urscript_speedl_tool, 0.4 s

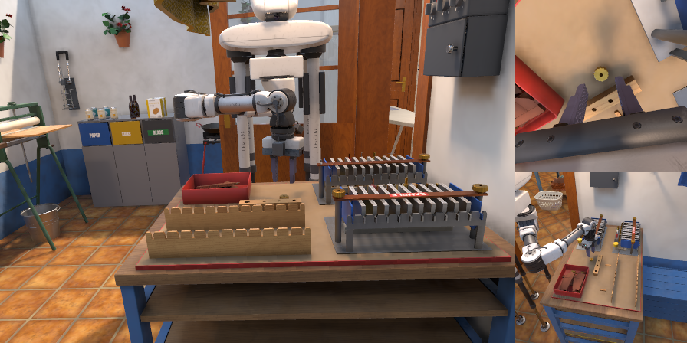R 61 308 953, -1 100 0, 91 1 -41, 42. Base. Camera 391, -1 29 96, 100 5 0

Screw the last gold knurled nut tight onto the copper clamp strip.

speedl(in_tool([-0.005, 0.000, 0.092, 0.00, 0.00, 0.00]), a=5)
rq_move(157)
set_base([0.000, 0.000, 0.000])
